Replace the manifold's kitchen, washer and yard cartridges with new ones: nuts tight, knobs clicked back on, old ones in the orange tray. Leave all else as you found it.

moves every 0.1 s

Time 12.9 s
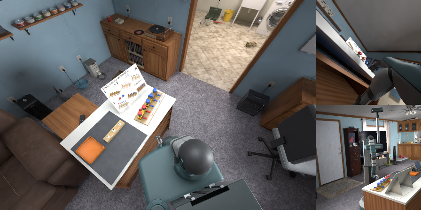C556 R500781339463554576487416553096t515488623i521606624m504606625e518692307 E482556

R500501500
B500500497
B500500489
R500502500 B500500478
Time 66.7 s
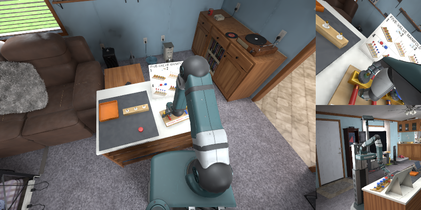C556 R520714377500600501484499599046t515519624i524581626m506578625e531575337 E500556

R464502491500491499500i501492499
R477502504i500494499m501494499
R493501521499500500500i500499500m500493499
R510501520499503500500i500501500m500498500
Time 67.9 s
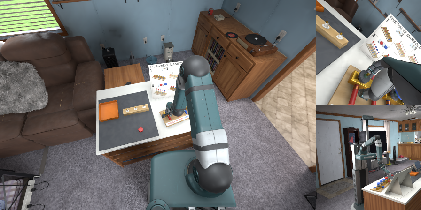C556 R520714377500600500484500599046t515519625i524581625m506578625e531575337 E500556

R464502491500491499500i501492500
R477502504i500494500
R493501521499500500500i500499500m500493499
R509501520499503500500m500498500
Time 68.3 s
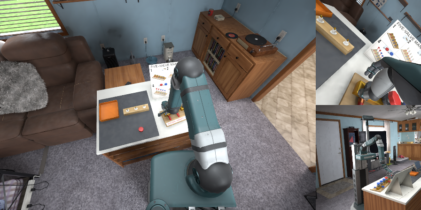C556 R514714381500600500479500598041t515519624i524574625m506575625e527576337 E500556

R521501509500505500500
R527500505501507500500
R528500505501507500500
R523501494500505500500t496504499
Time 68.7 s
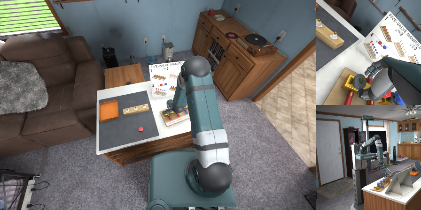C556 R524714383500600500488500599043t516517625i524575625m506575625e533576338 E500556

R514501479
R494500481500498500500
R476501491500494500500t501500500
R465502493500491500500t501500500
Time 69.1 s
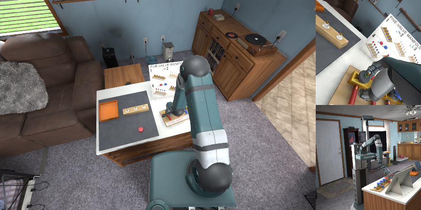C556 R520714377500600500484500599045t515519624i524581626m506577626e531575337 E500556

R464502491500491500500i501492499
R476502504
R493502521499499500500i500499500m500493499
R510501520499503500500m500498500
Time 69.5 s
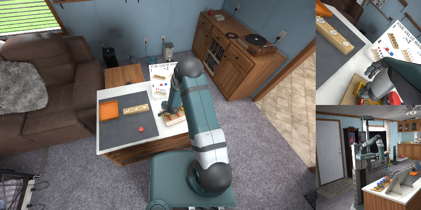C556 R514714381500600500479500598041t515519624i524574625m506575625e527576337 E500556

R522501508500506500500
R527500504501507500500i500501500m500501500
R527500508501506500500t495502500
R518501508
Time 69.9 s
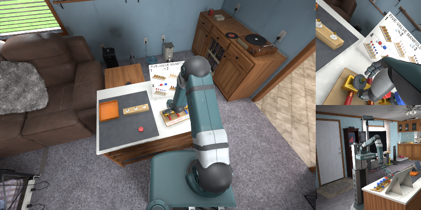C556 R524714384500600500488500599043t515517624i524575625m506575625e533576338 E500556

R507501504500501500500t497504500
Rt500501500
R500501500500500500500
R501501498
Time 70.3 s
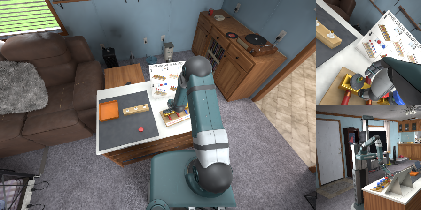C556 R524714384500600500488500599042t514519624i524576625m506575625e534576338 E500556

R505501486500501500500
R507500475
R493500480500498500500
R475501492500494500500
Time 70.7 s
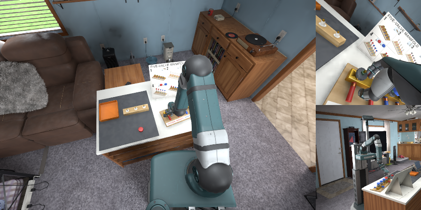C556 R523713377500600500486500599045t515519624i523581625m506575625e533575337 E500556

R465502493500491500500i500496500
R465502492500491500500i500492500
R478502505499495500500i499495500
R494501522499500500500i500499500m500494499
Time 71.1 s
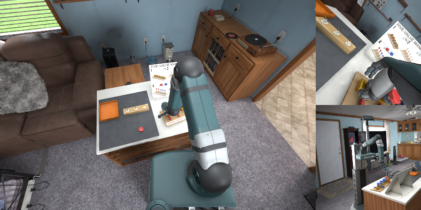C556 R513714379500600500478500597041t515519624i524574625m506576625e527575337 E500556

R510501520500504500500i500501500m500498500
R522501508500506500500
R528501504500507500500m500501500
R526500507501506500500
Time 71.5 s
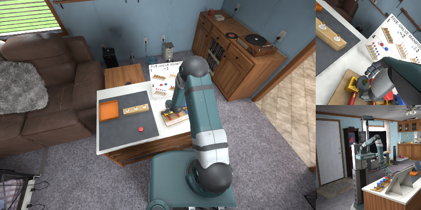C556 R522714383500600500486500599044t515516624i524575625m506575625e531576338 E500556

R515500500t500503500
R503500489500500500500
R491500487500497500500
R485501492500496500500t500505500i500495500m500495500
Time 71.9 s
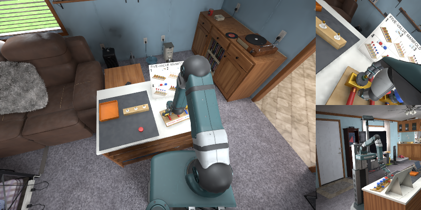C556 R521713380500600500485500599042t515519624i524575625m506575625e532575337 E500556

R488501498500497500500t500505500
Rt500505500i500500499
Rt500502500i500499500m500500499
R499501499t501509498i499495499m500496499
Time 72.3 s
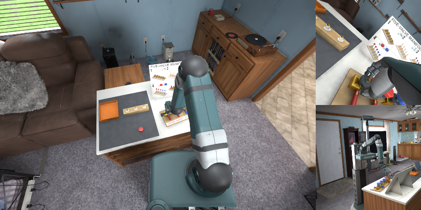C556 R519713379500600500483500599034t515524625i524573625m506572625e530575337 E500556

Rt501516496i499490499m500492498
Rt501513496i499492498m500493498
R500500500t502514496i499492498m500492497
R500498500t502515496i499492498
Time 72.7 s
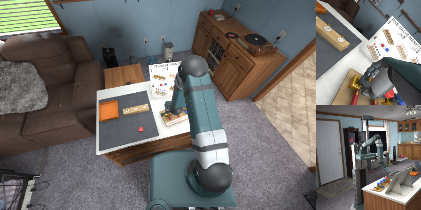C556 R519713379500600500483500599031t515525624i524571625m506571624e530575337 E500556

R500498500t502517495i499491498
Rt501519495i499490498m500491498
Ri499489498
hold
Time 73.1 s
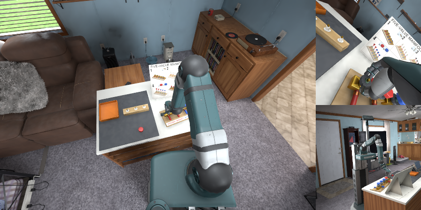C556 R519713379500600500483500599030t515526624i524571625m506570625e530574336 E500556

R501500500
Rt502518495i498491498
R500500500t501514497i499493499m500493498
R500495500t501510498i499494499m500495499
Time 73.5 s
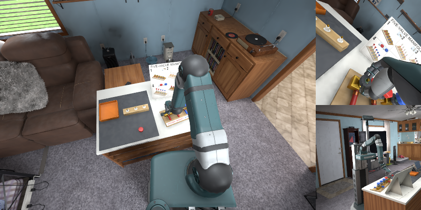C556 R519712379500600500483500599031t515525624i524571625m506570625e530574336 E500556

R500488500t501508498i499495499m500496499
R500481499t501507499i499496499m500497499
R498478498500499500500t501506499i499497499
R487482489500496500500t501505499m500498499
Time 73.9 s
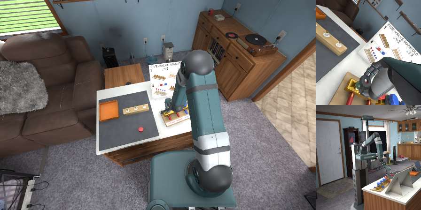C556 R518704379500600501482499598032t515524624i524571625m506570625e531567332 E500556

R475489479499493500500i500498500
R465495471499490500500t500505499
R460498468500488500500
R459500467500488500500
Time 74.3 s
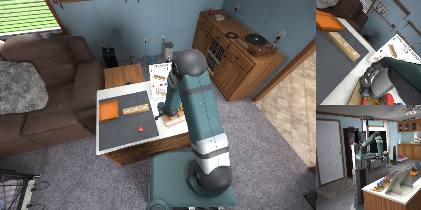C556 R504701366500600500467500595032t516524624i524572626m507571625e523563327 E500556

R459503467500488500500
R461514468500488500500
R465527472499489500500
R473538479499492501500
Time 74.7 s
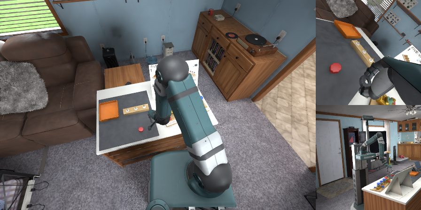C556 R490708354501600500452500588032t515524624i524572626m507571625e511567325 E500556

R480543484500494501500
R488540490
R495532495
R498522498
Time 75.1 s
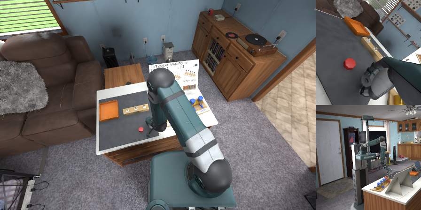C556 R486723351500600500449500586032t515524624i524572626m507571625e503582330 E500556

R499514500t500503500m500499500
R499507500t500501500i500499500
Rt500499500i500501500m500501500
Rt500497500i500504500m500503500
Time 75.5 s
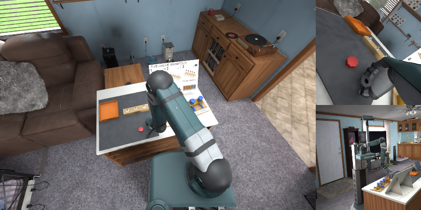C556 R485726351500600500449500586034t515523624i524572626m507572625e502586331 E500556

Rt500496500i500504500m500504500
Rt500497500
R501501500m500501500
hold
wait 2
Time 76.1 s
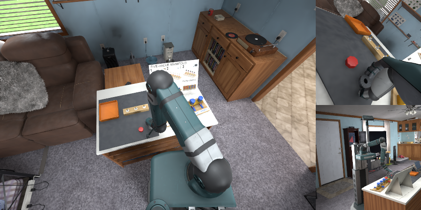C556 R485726351500600500449500586040t515520624i524576626m507575625e502586331 E500556

R500491500
R501480501t500501500i500499500m500499500
R504468503t501500500
R507460506500502500500t500501500m499500500
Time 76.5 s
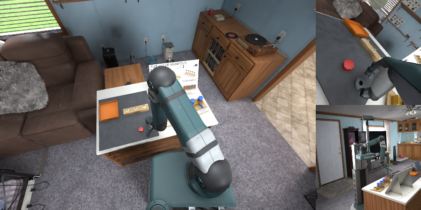C556 R486718351500600500449500586039t515520624i524575626m507574625e504578329 E500556

R513459511500505500500t500505500i499497500m500498500
R520462516500507500500t499500500i500499500m500501500
R528472523499509500500t500504500i500497500m500498500
R534482528499511499500t500499500i500499500m500499500
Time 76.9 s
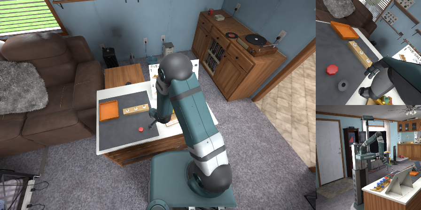C556 R494702358500600500458500591036t515522624i524573626m506574625e514563324 E500556

R537491532500512500500t500499500
R539496532500512500500
R540498532500511499500
R538498531500510499500
